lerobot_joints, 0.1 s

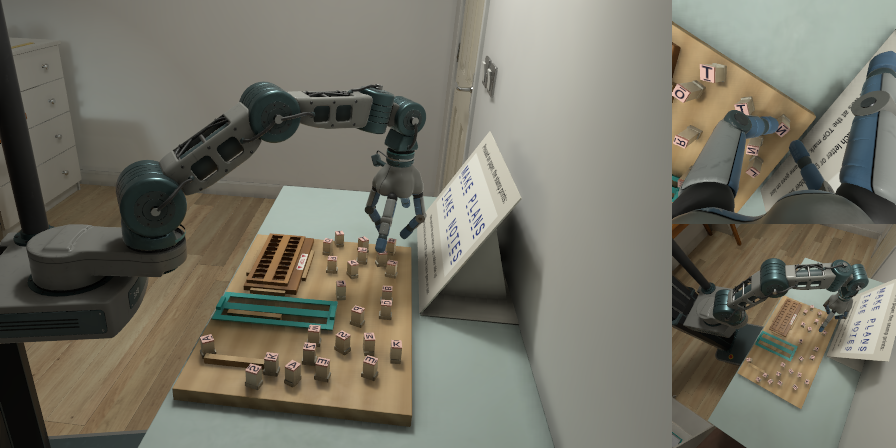R joints 7 -24 50 53 0 77 42, 715 124 83, 0 0 -100, 90 -44 0, 28, tips 0 -23 158, 124 0 138, 0 24 157, -124 0 138. Torso joints 541. Base. Camera 427 -978 635, 13 89 -43, 99 -12 3
{"j1.pos": 7.3, "j2.pos": -23.8, "j3.pos": 50.2, "j4.pos": 52.6, "j5.pos": 0.3, "j6.pos": 77.4, "j7.pos": 42.1, "grip.pos": 18, "thumb_x.pos": 0.0, "thumb_y.pos": -23.4, "thumb_z.pos": 157.5, "index_x.pos": 124.2, "index_y.pos": 0.0, "index_z.pos": 138.0, "middle_x.pos": 0.0, "middle_y.pos": 23.7, "middle_z.pos": 157.2, "ring_x.pos": -124.2, "ring_y.pos": 0.0, "ring_z.pos": 137.8, "t1.pos": 540.9, "forward.pos": 0.0, "left.pos": 0.0, "turn_left.pos": 0.0}

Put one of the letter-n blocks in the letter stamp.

{"j1.pos": 7.5, "j2.pos": -23.9, "j3.pos": 50.1, "j4.pos": 52.9, "j5.pos": 0.2, "j6.pos": 77.1, "j7.pos": 42.0, "grip.pos": 8, "thumb_x.pos": 0.0, "thumb_y.pos": -17.3, "thumb_z.pos": 154.4, "index_x.pos": 122.7, "index_y.pos": 0.0, "index_z.pos": 139.4, "middle_x.pos": 0.0, "middle_y.pos": 15.5, "middle_z.pos": 153.7, "ring_x.pos": -121.2, "ring_y.pos": 0.0, "ring_z.pos": 140.3, "t1.pos": 540.9, "forward.pos": 0.0, "left.pos": 0.0, "turn_left.pos": 0.0}
